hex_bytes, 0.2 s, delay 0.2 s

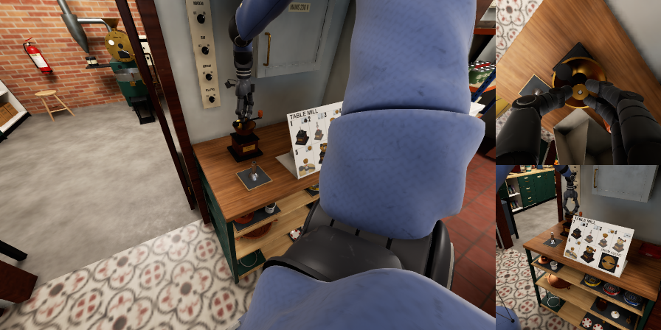R -19 359 789, -1 100 0, 34 0 94, 19, tips 0 -21 176, 15 21 177, -15 20 177. Base. Head -46 40. Camera 576, 0 65 76, 100 0 0

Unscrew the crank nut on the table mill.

8068027F58118148EEDB880077082580087781780086D818800800800800800
